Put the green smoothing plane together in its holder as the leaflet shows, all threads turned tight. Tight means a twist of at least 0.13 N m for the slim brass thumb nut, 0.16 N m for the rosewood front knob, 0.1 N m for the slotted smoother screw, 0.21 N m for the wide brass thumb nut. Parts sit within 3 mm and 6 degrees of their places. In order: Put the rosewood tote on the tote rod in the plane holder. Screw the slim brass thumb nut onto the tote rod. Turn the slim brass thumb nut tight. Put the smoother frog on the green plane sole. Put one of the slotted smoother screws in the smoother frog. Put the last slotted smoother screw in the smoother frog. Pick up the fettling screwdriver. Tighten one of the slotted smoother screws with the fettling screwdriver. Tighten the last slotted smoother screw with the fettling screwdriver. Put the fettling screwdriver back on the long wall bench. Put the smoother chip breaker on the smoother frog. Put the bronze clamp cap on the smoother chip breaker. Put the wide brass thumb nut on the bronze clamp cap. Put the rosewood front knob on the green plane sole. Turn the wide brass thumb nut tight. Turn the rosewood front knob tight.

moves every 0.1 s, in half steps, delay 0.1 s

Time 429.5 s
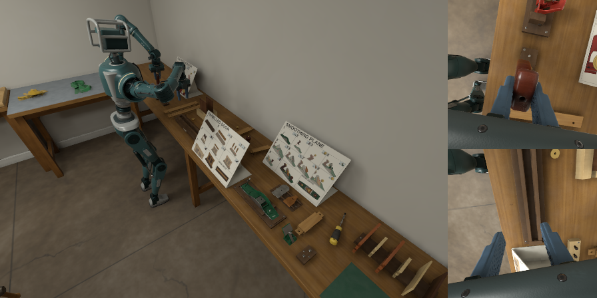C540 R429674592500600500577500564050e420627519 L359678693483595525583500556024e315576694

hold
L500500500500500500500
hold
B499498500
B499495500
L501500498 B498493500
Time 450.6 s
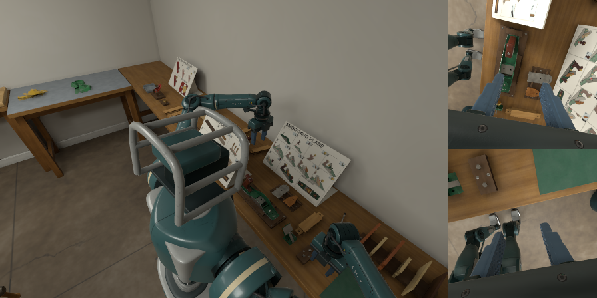C540 R584696328500600500556500417050e581632254 L540658455500600500583500556051e466614459

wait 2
B500502499
B501505499
B501507498
B502510498
B502512497
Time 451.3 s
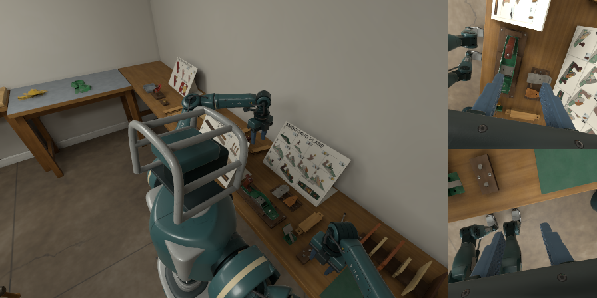C540 R583696329500600500556500417050e580632255 L540658456500600500583500556051e465614461

B502515496
B502517495
B503519495
B503521495
B504524494
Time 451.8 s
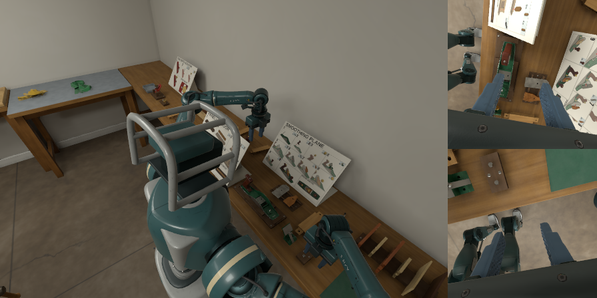C540 R579696335500600500555500416050e575632261 L538658463500600500584500555051e464614469

B504526493
B504527493
B504529493
B505531492
B505532492
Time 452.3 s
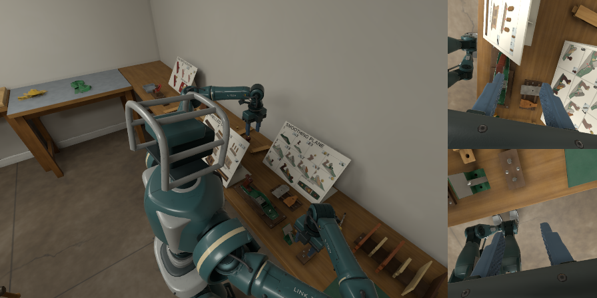C540 R573696346500600500553500415050e567632272 L535658474500600500585500553051e461614482

B505533491
B505535491
B506536491
B506537491
B506538490
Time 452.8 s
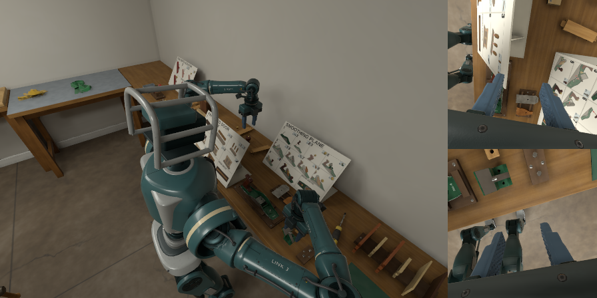C540 R565696359500600500550500413050e557632286 L531658489500600500587500550051e458614499

B506539490
B506539490
B506539490
B506539490
B506540490
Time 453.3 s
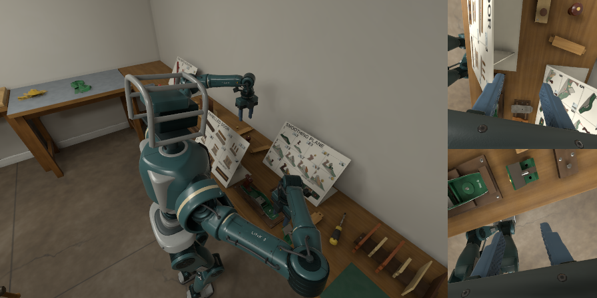C540 R557696376500600500546500411050e546632302 L528658507500600500588500547051e455614519

B506540489
B506539489
B506539490
B506538491
B506538491
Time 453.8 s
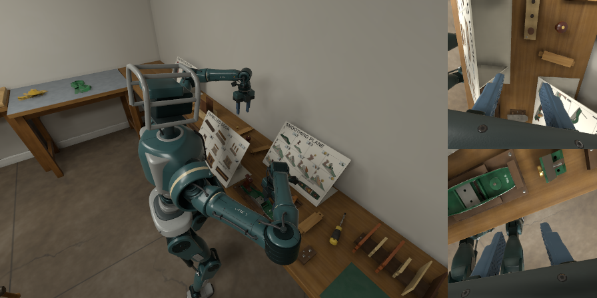C540 R549696392500600500543500410050e535632319 L526658524500600500590500543051e453614540

B506537490
B505536490
B505534491
B505533492
B505532492
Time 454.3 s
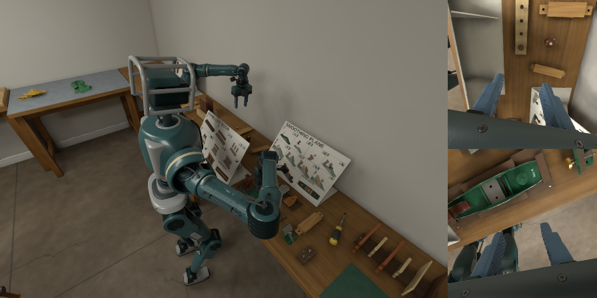C540 R543696408500600500540500408050e526632336 L524658541500600500592500540051e452614559

B505530492
B504528493
B504526493
B504525494
B503523494
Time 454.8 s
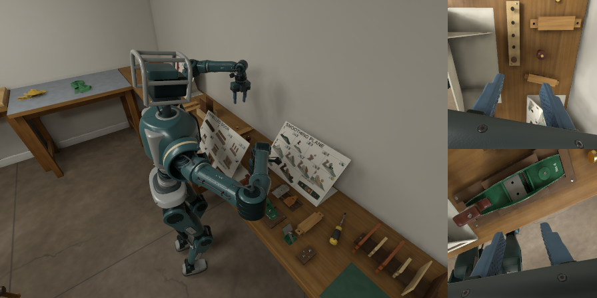C540 R538696420500600500537500407050e519632349 L523658554500600500593500537051e451614574

B503521495
B503518495
B503516496
B502514496
B501512497
